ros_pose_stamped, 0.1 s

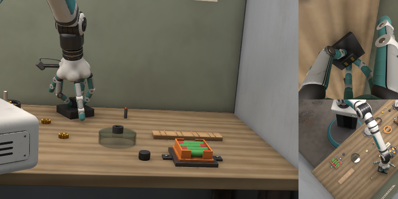R 604 525 44, 22 21 -95, 98 -7 21, 23, tips 0 -20 146, 100 -32 140, 11 17 145, -10 16 146, -100 -32 140. Base. Camera -136 -694 372, 63 75 -21, 77 -63 7
pose: {position: {x: 0.6036, y: 0.5255, z: 0.0437}, orientation: {x: 0.715, y: 0.682, z: 0.153, w: 0.000}}
gripper: {position: 0.0234}
thumb: {thumb_x: 0.0000, thumb_y: -0.0196, thumb_z: 0.1457}
index: {index_x: 0.0998, index_y: -0.0323, index_z: 0.1398}
middle: {middle_x: 0.0109, middle_y: 0.0172, middle_z: 0.1454}
ring: {ring_x: -0.0102, ring_y: 0.0162, ring_z: 0.1456}
little: {little_x: -0.0998, little_y: -0.0322, little_z: 0.1396}
base: {forward: 0.0000, left: 0.0000, turn_left: 0.000}

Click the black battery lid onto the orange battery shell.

pose: {position: {x: 0.6040, y: 0.5254, z: 0.0496}, orientation: {x: 0.715, y: 0.682, z: 0.153, w: 0.001}}
gripper: {position: 0.0088}
thumb: {thumb_x: 0.0000, thumb_y: 0.0072, thumb_z: 0.1277}
index: {index_x: 0.0973, index_y: -0.0315, index_z: 0.1420}
middle: {middle_x: -0.0017, middle_y: -0.0031, middle_z: 0.1314}
ring: {ring_x: 0.0025, ring_y: -0.0043, ring_z: 0.1306}
little: {little_x: -0.0940, little_y: -0.0303, little_z: 0.1435}
base: {forward: -0.0001, left: 0.0000, turn_left: 0.000}
